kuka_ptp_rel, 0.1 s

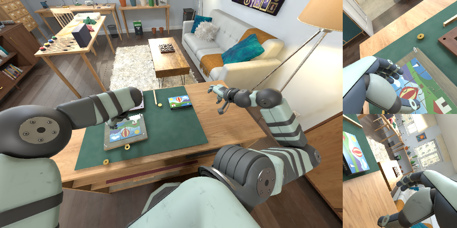R joints 135 123 77 133 70 26 -89, 369 -497 158, 31 -28 -91, 94 -7 34, 63, tips 13 1 104, 20 77 106, 6 77 106, -8 34 55. L joints 123 -20 50 74 73 -23 77, 531 -14 112, 23 -24 -94, -24 -95 19, 54, tips 13 -6 104, 18 -73 105, 4 -73 105, -11 -73 102. Torso joints 674. Base. Head -34 52. Camera 115 -46 600, 51 -34 -79, -56 -83 0

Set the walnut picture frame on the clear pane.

R: PTP_REL {A1 -0.02, A2 -0.22, A3 0.43, A4 0.00, A5 0.40, A6 -0.23, A7 0.35}
R: GRIP(63.0)
L: PTP_REL {A1 0.04, A2 0.04, A3 -0.63, A4 -0.36, A5 -1.69, A6 2.54, A7 -5.62}
L: GRIP(54.0)
SET_torso({t1 -1.8})
